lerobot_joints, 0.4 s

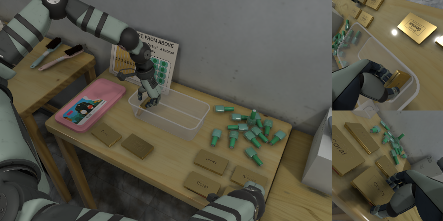R joints 115 53 35 88 17 -9 -77, 574 -327 18, 2 0 -100, 88 47 2, 54, tips 13 4 105, 18 71 105, 3 71 105, -10 71 102. L joints 121 19 42 89 42 -28 -80, 516 152 62, -20 40 -89, -42 79 45, 22, tips 13 -22 104, 18 -57 105, 3 -57 105, -10 -57 102. Torso joints 618. Base. Camera 180 -550 795, 37 60 -71, 85 -53 -1
{"right_j1.pos": 115.4, "right_j2.pos": 53.2, "right_j3.pos": 34.6, "right_j4.pos": 87.9, "right_j5.pos": 17.3, "right_j6.pos": -9.3, "right_j7.pos": -76.9, "right_grip.pos": 67, "right_thumb_x.pos": 13.0, "right_thumb_y.pos": 3.9, "right_thumb_z.pos": 104.5, "right_index_x.pos": 17.9, "right_index_y.pos": 70.7, "right_index_z.pos": 105.5, "right_middle_x.pos": 3.3, "right_middle_y.pos": 71.0, "right_middle_z.pos": 105.1, "right_ring_x.pos": -10.3, "right_ring_y.pos": 71.0, "right_ring_z.pos": 102.1, "left_j1.pos": 120.7, "left_j2.pos": 19.4, "left_j3.pos": 41.8, "left_j4.pos": 88.6, "left_j5.pos": 41.6, "left_j6.pos": -27.6, "left_j7.pos": -80.3, "left_grip.pos": 27, "left_thumb_x.pos": 12.9, "left_thumb_y.pos": -22.1, "left_thumb_z.pos": 104.1, "left_index_x.pos": 17.6, "left_index_y.pos": -56.9, "left_index_z.pos": 105.4, "left_middle_x.pos": 3.2, "left_middle_y.pos": -56.5, "left_middle_z.pos": 105.2, "left_ring_x.pos": -10.3, "left_ring_y.pos": -56.8, "left_ring_z.pos": 101.8, "t1.pos": 617.9, "forward.pos": 0.0, "left.pos": 0.0, "turn_left.pos": 0.0}

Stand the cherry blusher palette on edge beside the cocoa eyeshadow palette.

{"right_j1.pos": 120.1, "right_j2.pos": 53.8, "right_j3.pos": 34.1, "right_j4.pos": 89.4, "right_j5.pos": 20.2, "right_j6.pos": -10.6, "right_j7.pos": -76.2, "right_grip.pos": 49, "right_thumb_x.pos": 13.0, "right_thumb_y.pos": 27.9, "right_thumb_z.pos": 101.5, "right_index_x.pos": 17.7, "right_index_y.pos": 58.2, "right_index_z.pos": 104.4, "right_middle_x.pos": 3.4, "right_middle_y.pos": 64.9, "right_middle_z.pos": 104.2, "right_ring_x.pos": -10.1, "right_ring_y.pos": 67.3, "right_ring_z.pos": 101.8, "left_j1.pos": 124.4, "left_j2.pos": 18.3, "left_j3.pos": 40.9, "left_j4.pos": 88.9, "left_j5.pos": 44.6, "left_j6.pos": -31.3, "left_j7.pos": -80.4, "left_grip.pos": 27, "left_thumb_x.pos": 13.0, "left_thumb_y.pos": -21.6, "left_thumb_z.pos": 104.2, "left_index_x.pos": 17.6, "left_index_y.pos": -56.7, "left_index_z.pos": 105.4, "left_middle_x.pos": 3.2, "left_middle_y.pos": -56.6, "left_middle_z.pos": 105.2, "left_ring_x.pos": -10.3, "left_ring_y.pos": -56.9, "left_ring_z.pos": 101.8, "t1.pos": 618.1, "forward.pos": 0.0, "left.pos": -0.3, "turn_left.pos": 0.0}
